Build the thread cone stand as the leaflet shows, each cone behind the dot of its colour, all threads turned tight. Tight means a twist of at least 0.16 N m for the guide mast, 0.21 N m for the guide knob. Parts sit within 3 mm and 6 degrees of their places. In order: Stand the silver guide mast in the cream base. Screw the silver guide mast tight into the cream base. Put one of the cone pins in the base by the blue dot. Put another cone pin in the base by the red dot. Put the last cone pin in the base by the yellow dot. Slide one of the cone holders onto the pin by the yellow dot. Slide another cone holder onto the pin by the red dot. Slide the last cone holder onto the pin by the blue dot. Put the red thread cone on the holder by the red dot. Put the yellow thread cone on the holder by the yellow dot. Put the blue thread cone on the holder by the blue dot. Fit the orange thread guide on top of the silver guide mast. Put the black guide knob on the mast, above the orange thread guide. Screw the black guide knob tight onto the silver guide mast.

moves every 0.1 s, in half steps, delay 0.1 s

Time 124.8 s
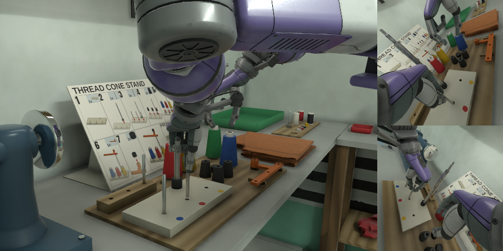C512 R521545463500600500400500491035t515522624i523572625m506572625r490540566e600488518 L500562429500600500526500404000t515464624i516445626m507455567r490459559e498490335

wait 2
L501502502
L499504503502500499500
L499508503504500500500
L498510501504500500500
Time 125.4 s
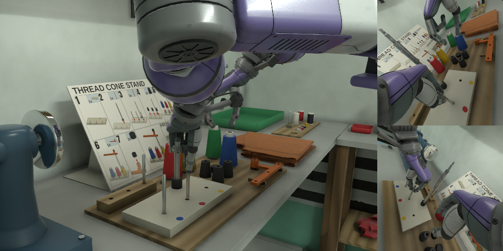C512 R521545463500600500400500491035t515522624i524572625m506572625r490540566e600488518 L500563430500600501527501404000t515464624i516445626m507455567r490459559e498490335

L498512501
L498514501
L500516500
L500514500
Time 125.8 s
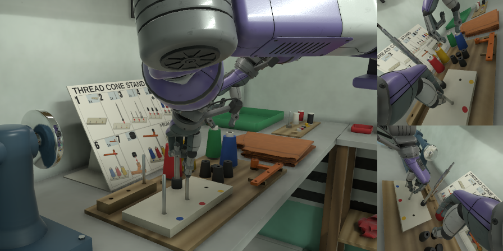C512 R521545463500600500400500491035t515522624i523572625m506572625r490540566e600488518 L499566430500600502526502404000t515464624i516445626m507455567r490459559e498492335

L502512499
L500508500e498498505
L500504500
hold
